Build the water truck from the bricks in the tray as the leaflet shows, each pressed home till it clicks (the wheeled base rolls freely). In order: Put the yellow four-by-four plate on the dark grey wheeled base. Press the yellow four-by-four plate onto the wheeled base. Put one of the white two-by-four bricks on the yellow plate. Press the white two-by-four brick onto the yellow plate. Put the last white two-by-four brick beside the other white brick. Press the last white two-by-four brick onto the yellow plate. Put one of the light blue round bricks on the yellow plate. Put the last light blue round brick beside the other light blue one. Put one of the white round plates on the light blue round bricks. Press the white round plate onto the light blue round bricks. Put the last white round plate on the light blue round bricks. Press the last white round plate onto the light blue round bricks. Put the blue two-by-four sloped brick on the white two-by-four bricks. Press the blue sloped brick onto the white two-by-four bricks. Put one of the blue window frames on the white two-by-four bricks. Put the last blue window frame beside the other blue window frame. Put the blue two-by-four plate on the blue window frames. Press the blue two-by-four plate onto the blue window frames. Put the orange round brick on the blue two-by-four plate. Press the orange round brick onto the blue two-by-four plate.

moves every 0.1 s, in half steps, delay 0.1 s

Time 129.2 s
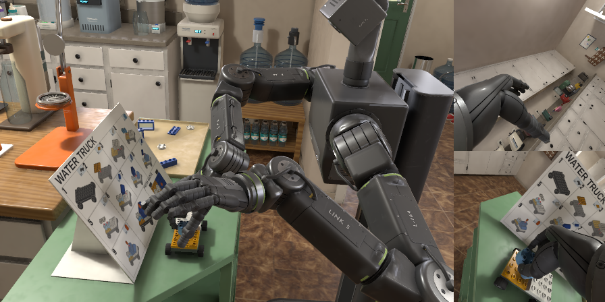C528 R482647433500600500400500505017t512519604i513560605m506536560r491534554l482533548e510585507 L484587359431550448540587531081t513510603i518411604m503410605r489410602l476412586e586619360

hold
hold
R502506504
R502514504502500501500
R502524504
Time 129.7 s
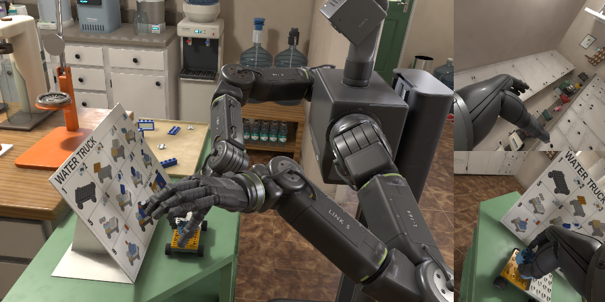C528 R482648434500600500400500505017t512519604i513560605m506536560r491534554l482533548e510585507 L484587359431550448540587531081t513510603i518411604m503410605r489410602l476412586e586619360

R503528502
R503528502
R503526502
R502518504
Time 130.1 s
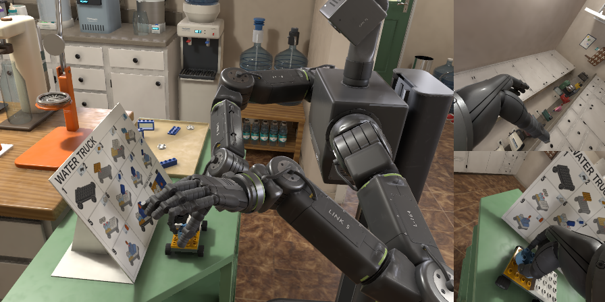C528 R482652434500600501400500505017t512519604i513560605m506536560r491534554l482533548e510588506 L484587359431550448540587531081t513510603i518411604m503410605r489410602l476412586e586619360

R502510504e500516497
Rt501502500
hold
R502500501
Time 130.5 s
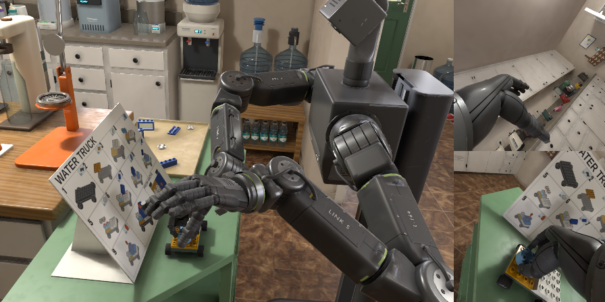C528 R482654434500600501400500505017t513519604i513560605m506536560r491534554l482533548e510590506 L484587359431550448540587531081t513510603i518411604m503410605r489410602l476412586e586619360

hold
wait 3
R504500505502500501500
R505500506502498501500
R504502505
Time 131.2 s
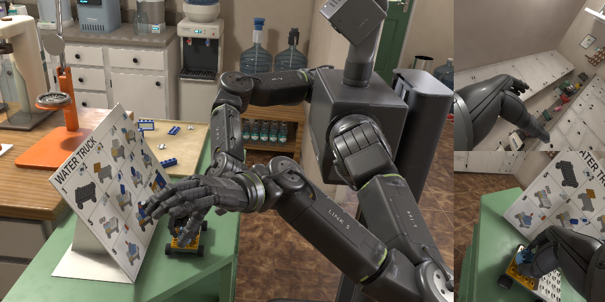C528 R482655434500600501400500505017t513519604i513560605m506536560r491534554l482533548e510590506 L484587359431550448540587531081t513510603i518411604m503410605r489410602l476412586e585619360

R502502504
R502504504
R500504503
R503504502
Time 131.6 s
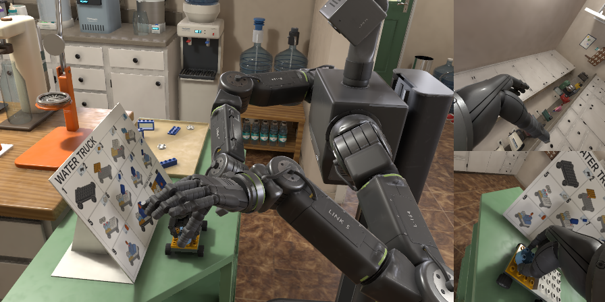C528 R482655434499600501400499504017t513519604i513560605m506536560r491534554l482533548e510590507 L484587359431550448540587531081t513510603i518411604m503410605r489410602l476412586e585619360

hold
hold
R503500502
hold
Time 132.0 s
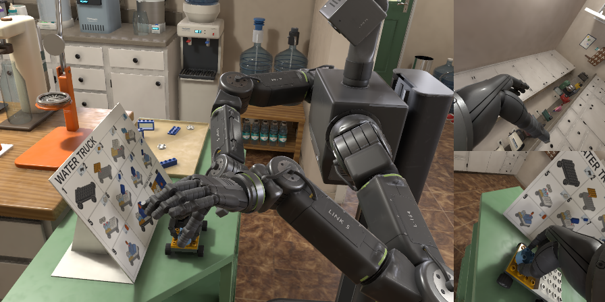C528 R482656435499600501400499504017t513519604i513560605m506536560r491534554l482533548e510591507 L484587359431550448540587531081t513510603i518411604m503410605r489410602l476412586e585619360

hold
Rt501508498i501491498
Rt501518495i502481494m500500498r500500498l501500499
Rt502528490i504472489m500500497l501501498
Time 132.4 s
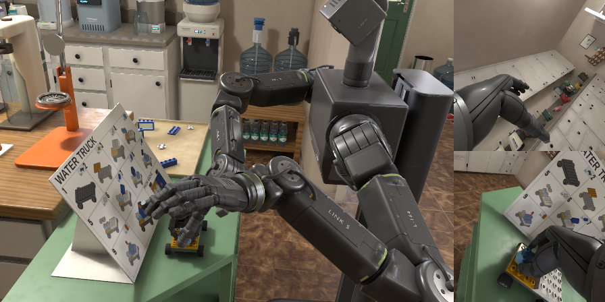C528 R482656435499600501400499504016t513520604i513560605m506536560r491534554l482533548e510591507 L484587359431550448540587531081t513510603i518411604m503410605r489410602l476412586e585619360

Rt503528490i505471489r500500498
R502502501m500500497r500500498l500500498
R502506501r500500498l500500498
R502510501502500501500i505473489m500500497r500500498
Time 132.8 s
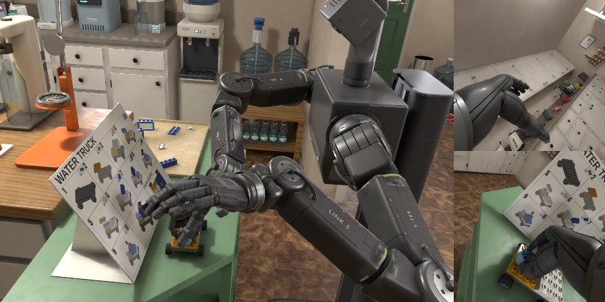C528 R482656435499600501400499504014t512520604i512558605m506536557r492534551l482534546e510591507 L484587359431550448540587531081t513510603i518411604m503410605r489410602l476412586e585619360

R503512502t504529489r500500498l500501498
R502516501503500500500
R500518503t503528489m500501498r500501498e502520494
R500516503e501520498
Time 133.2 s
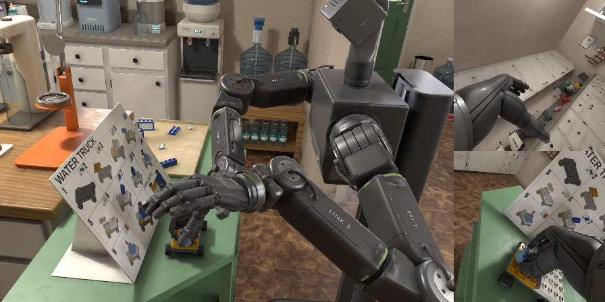C528 R482657434499600502400499504014t514521604i515558605m506536554r492534549l482534544e510591506 L484587359431550448540587531081t513510603i518411604m503410605r489410602l476412586e585619360

hold
R500512503
R502506501
R502502501
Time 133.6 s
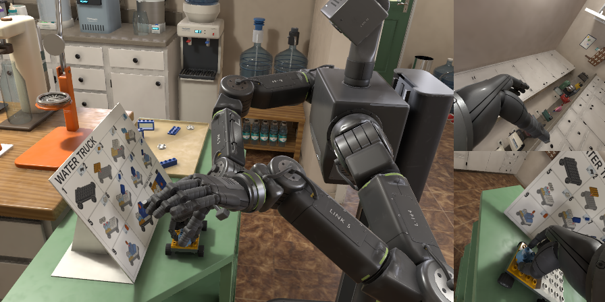C528 R482657435499600503400499504014t514521604i515558605m506537553r492535548l482535544e510593506 L485587359431550448540587530081t513510603i518411604m503410605r489410602l476412586e585619360

R502500501
R500498503
R502500504
hold
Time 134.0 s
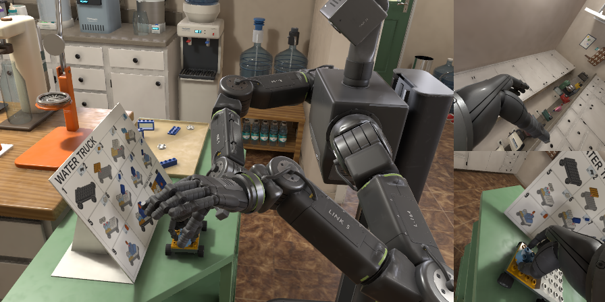C528 R482657434499600503400499504015t514521604i515558605m506537553r492535548l482535544e510593506 L484587359431550448540587531081t513510603i518411604m503410605r489410602l476412586e585619360

hold
hold
R502500501
Rt501522493i501479493r500501499l500501499
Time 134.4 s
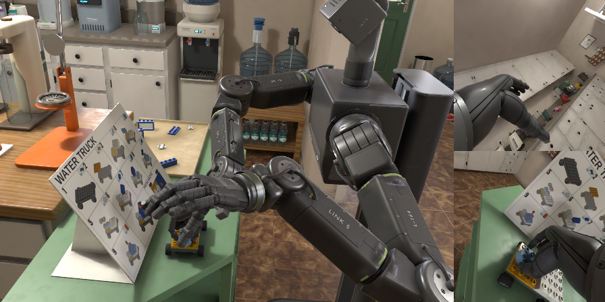C528 R482657435499600503400499504015t514521604i515558605m506537553r492535548l482535544e510593506 L484587359431550448540587531081t513510603i518411604m503410605r489410602l476412586e585619360

Rt500508498i500493498r500501500l500500499
Rt500499500i501500500r500499500l500500501
Rt501499500i502501500r500499500l500499501
Rt501498500i501501500
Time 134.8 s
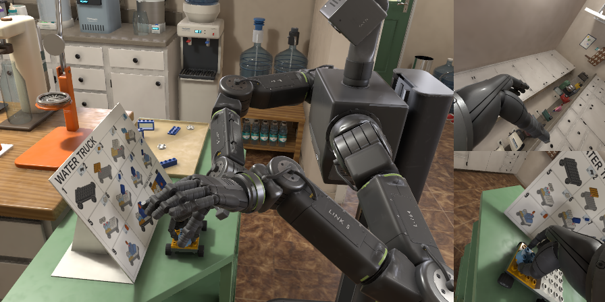C528 R482657434499600503400499504017t513519604i514560605m506537553r492535548l482535543e510593506 L484587359431550448540587531081t513510603i518411604m503410605r489410602l476412586e586619360

Rt500498500i500502500
Rt500494500i500505500m500500501r500500501l501500501
Rt499495500i498505500m500499505r500500503l501499503
Ri498503500m500499507r500499503
Rt499499500i498500500r500499505
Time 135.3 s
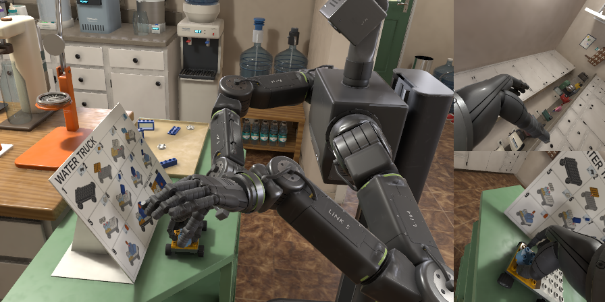C528 R482657434499600503400499504024t514514604i515564605m506537554r492534549l482534545e510593506 L484587359431550448540587531081t513510603i518411604m503410605r489410602l476412586e586619360

Rm500500505l500500501e500492493
R503490502r500500503l500500501
R503478502r500500503l500500501
R503464502r500500502l500500501e502468494
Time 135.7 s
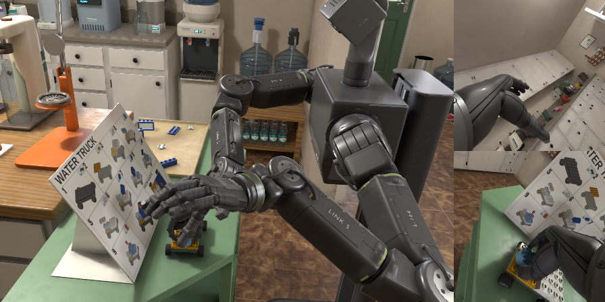C528 R482657435499600503400499504025t513513604i513565605m506536561r492533553l482533547e510592506 L484587359431550448540587531081t513510603i518411604m503410605r489410602l476412586e586619360

R502454501l500500501e504458495
R502454501l500500501e504458498
R503460502l500500502e503470500
R502472504e502480501
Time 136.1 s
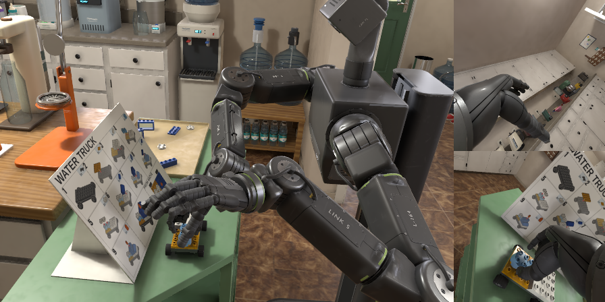C528 R482651434499600503400499504025t513513604i513564605m506536562r492533555l482533548e510586506 L484587359431550448540587531081t513510603i518411604m503410605r489410602l476412586e586619360

R502482504
hold
hold
R502498501
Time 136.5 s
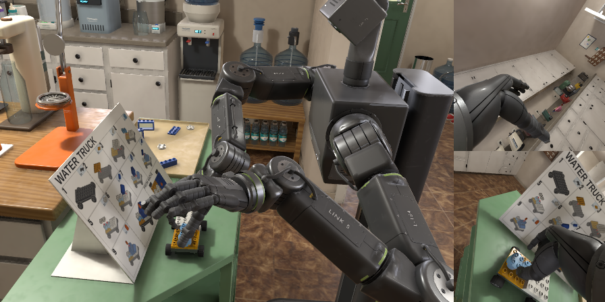C528 R482648435499600503400499504025t513513604i513564605m506536562r492533555l482533550e511583507 L484587359431550448540587531081t513510603i518411604m503410605r489410602l476412586e586619360

hold
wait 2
R501488511t500499500i500502500
R501480526e494482521
R499480557500496500500
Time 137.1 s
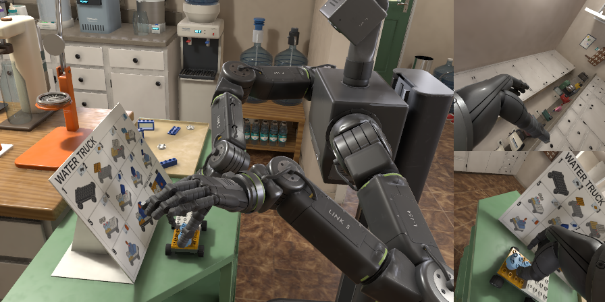C528 R482647435499600503400499504025t513513604i513565605m506536562r492533555l482533550e510583507 L484587359431550448540587531081t513510603i518411604m503410605r489410602l476412586e586619360

R497488586500492500500
R492496615500486500500e469496622
R492502635500482500500e475492642
R491506647498480499500e486484650
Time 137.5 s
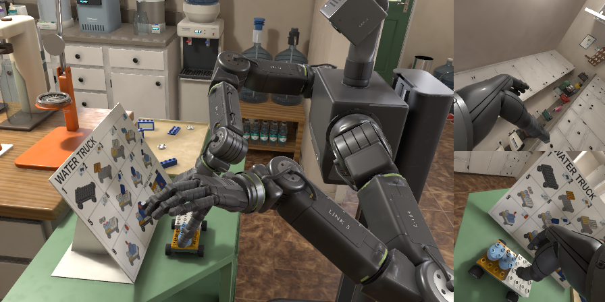C528 R481645448499600502400499499026t513512604i513566605m506536562r492533555l482533550e507580519 L484587359431550448540587531081t513510603i518411604m503410605r489410602l476412586e586619360

R492508652500478497500
R493510654500478497500
R493510654501478498500e524490659
R489512653501478498500e536494656
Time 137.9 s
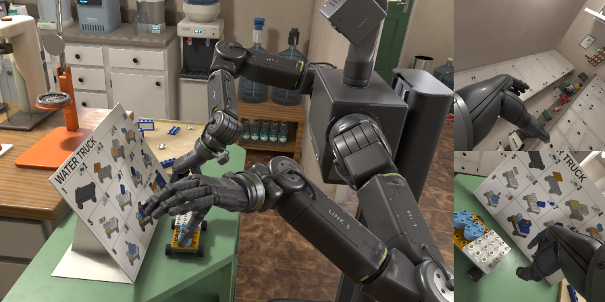C528 R479646472499600501401499487026t513512604i513566605m506536562r492533555l482533550e506578544 L484587359431550448540587530081t513510603i518411604m503410605r489410602l476412586e586619360

R486512653501478498500e550494652
R479512653500480500500e561502647
R473510651500480500500e569504636
R467510648498478499500e576506624
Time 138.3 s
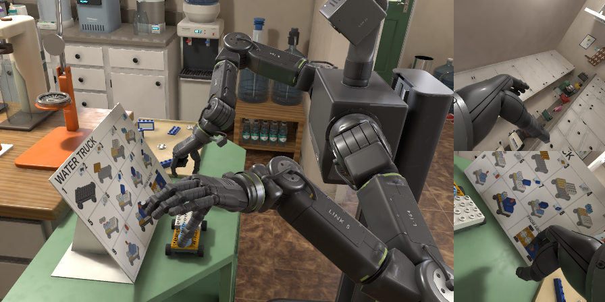C528 R476648496499600501403499476026t513512604i513566605m506536562r492533555l482533550e513577568 L484587359431550448540587530081t513510603i518411604m503410605r489410602l476412586e586619360

R461510646498478499500e577506607
R453508643498478499500e575502590
R449508642500480500500e570514579
R445508641500480500500e563522566
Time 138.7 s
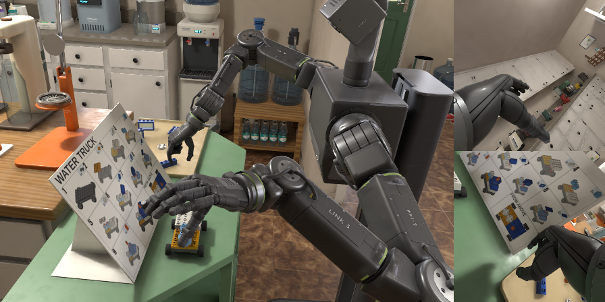C528 R469650519500600501407500464026t513512604i513566605m506536562r492533555l482533550e525578587 L484587359431550448540587530081t513510603i518411604m503410605r489410602l476412586e586619360

R442510642500478500500
R442510642500478500500e544530541
R442508642499478502500e536534532
R443510640499478502500
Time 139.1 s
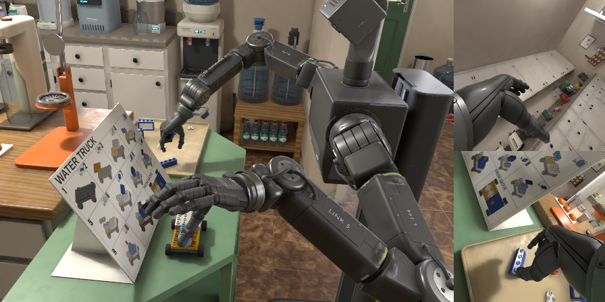C528 R460652541501600500412501453026t513512604i513566605m506536562r492533555l482533550e534581596 L484587359431550448540587530081t513510603i518411604m503410605r489410602l476412586e586619360

R443512637499478502500
R448516627500482503500
R456522607500486503500
R469528580
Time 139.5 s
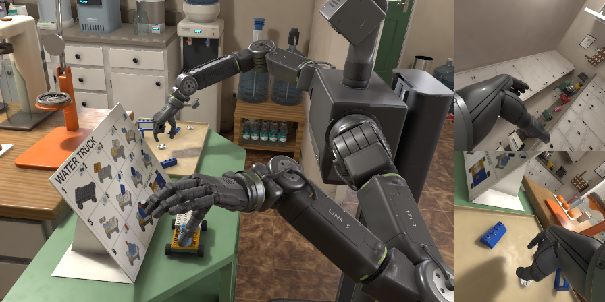C528 R451654563501600500417500444026t513512604i513566605m506536562r492533555l482533550e537588599 L484587359431550448540587530081t513510603i518411604m503410605r489410602l476412586e586619360

R480532553
R491528528
R496522512
hold
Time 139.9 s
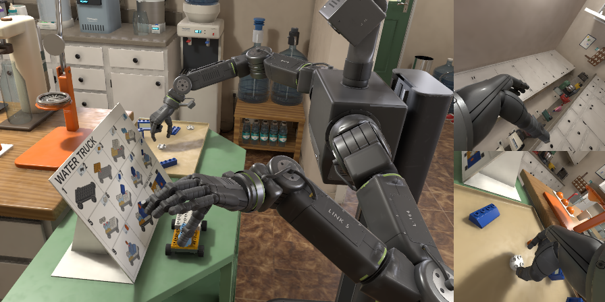C528 R447659571500600500419500442026t513512604i513566605m506536562r492533555l482533550e535594598 L484587359431550448540587530081t513510603i518411604m503410605r489410602l476412586e586619360

hold
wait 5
R504498498
hold
hold
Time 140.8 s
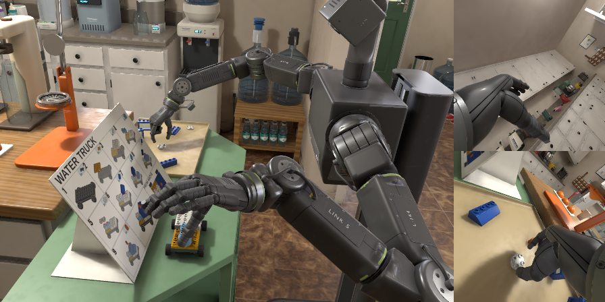C528 R447660571500600500419500442026t513512604i513566605m506536562r492533555l482533550e535595598 L484587359431550448540587530081t513510603i518411604m503410605r489410602l476412586e586619360

hold
R503506500
R503514500
R503522500
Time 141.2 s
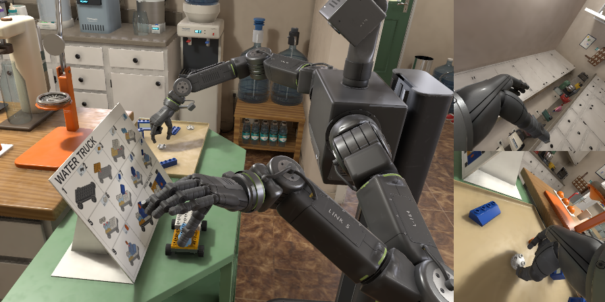C528 R447661571500600500419500442026t513512604i513566605m506536562r492533555l482533550e535595598 L484587359431550448540587530081t513510603i518411604m503410605r489410602l476412586e586619360

R502528501
R502526501
R503524500e490504493
R503518500e492504494
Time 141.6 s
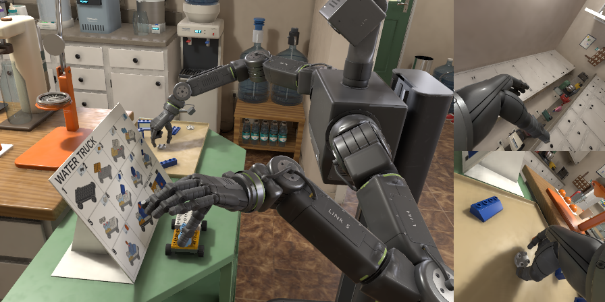C528 R447665571500600500419500442026t513512604i513566605m506536562r492533555l482533550e534597598 L484587359431550448540587530081t513510603i518411604m503410605r489410602l476412586e586619360

R503512500
hold
hold
hold
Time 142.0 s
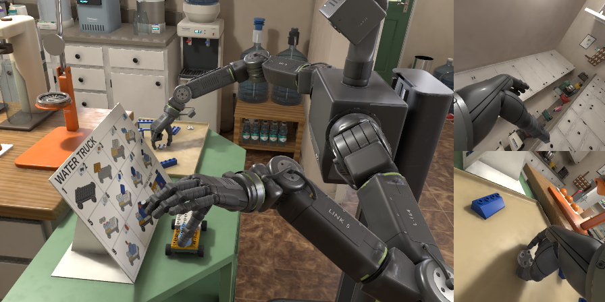C528 R447667571500600500419500442026t513512604i513566605m506536562r492533555l482533550e534597597 L484587359431550448540587530081t513510603i518411604m503410605r489410602l476412586e586619360

Rt500506500i500495500
R502500501t500512500i500489500
Rt500512500i500488500
Rt500501500i500498500
Rt500500499i500498499m500500499r500501499l501500499
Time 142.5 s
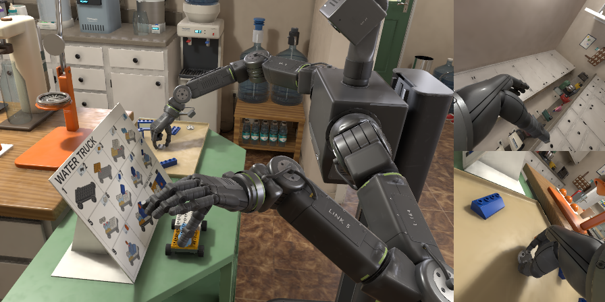C528 R447667571500600500419500442016t513520605i512560606m506536562r492533555l482533550e534597597 L484587359431550448540587531081t513510603i518411604m503410605r489410602l476412586e586619360

Rm500500498r500501498l501500498
Rt500504499i500495499
Rr500500498
Rt500504500m500500499
Ri501496500
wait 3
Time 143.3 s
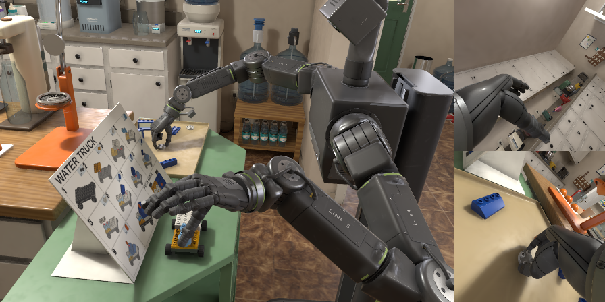C528 R447667571500600500419500442016t512519604i512560605m506536559r492534553l482533548e534597597 L484587359431550448540587530081t513510603i518411604m503410605r489410602l476412586e586619360

R503496500t500504499
R503490500t501505499i501495499m500500499l500500499
R503482500r500501499
R502476501m500501498
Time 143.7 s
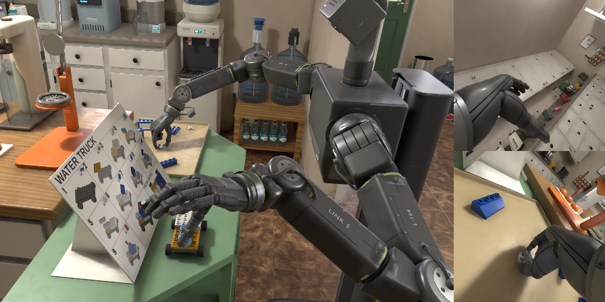C528 R448667571500600500419500442016t512520604i513560605m506536559r492534553l482533548e534597597 L484587359431550448540587530081t513510603i518411604m503410605r489410602l476412586e586619360

R500468500
R501464498
R503464500
R503468500
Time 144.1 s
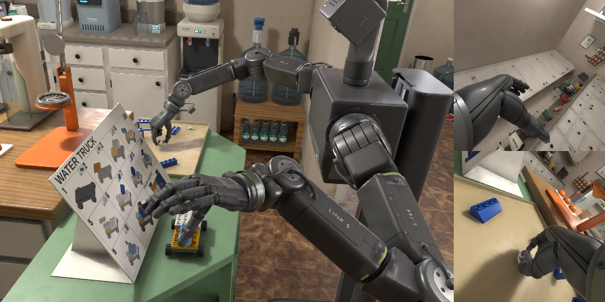C528 R447662571500600500419500442016t513519604i513559605m506537557r492535552l482533547e535595598 L484587359431550448540587530081t513510603i518411604m503410605r489410602l476412586e586619360

R502474501
hold
R503490500
hold
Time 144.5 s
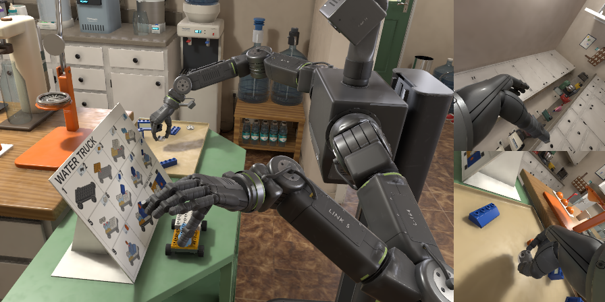C528 R447658571500600500419500442016t513519604i513559605m506537557r492535552l482533547e535593598 L484587359431550448540587530081t513510603i518411604m503410605r489410602l476412586e586619360

hold
hold
hold
R504486495
R509474484
